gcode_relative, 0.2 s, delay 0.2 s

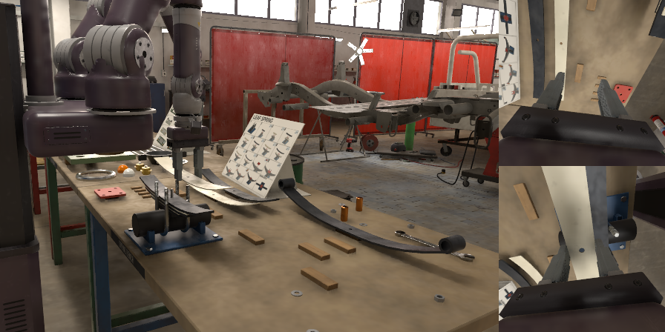R 270 -26 174, 1 0 -100, -100 0 -1, 44. L 417 298 265, -1 0 -100, -100 1 1, 58. Base. Camera -170 -1039 425, 51 83 -20, 85 -52 2

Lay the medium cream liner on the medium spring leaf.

T1 G91 G1 X-5.6 Y3.6 Z-3.5 A0.0 B0.0 C0.0 S34.4
